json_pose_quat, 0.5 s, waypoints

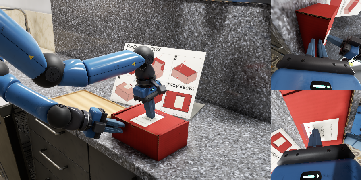R 659 -70 107, 17 8 -98, -89 -41 -18, 0. L 540 -75 75, 92 10 -37, 37 4 93, 12. Base. Camera 272 -1029 576, 30 89 -34, 95 -33 0
{"right": {"position": [0.659, -0.070, 0.107], "rotation": [0.077, -0.839, 0.537, -0.049], "gripper": 0.000}, "left": {"position": [0.540, -0.075, 0.075], "rotation": [0.373, 0.553, 0.618, 0.416], "gripper": 0.012}, "base": [0.000, 0.000, 0.000]}

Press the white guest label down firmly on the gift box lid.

{"right": {"position": [0.623, -0.087, 0.104], "rotation": [0.075, -0.838, 0.538, -0.047]}}
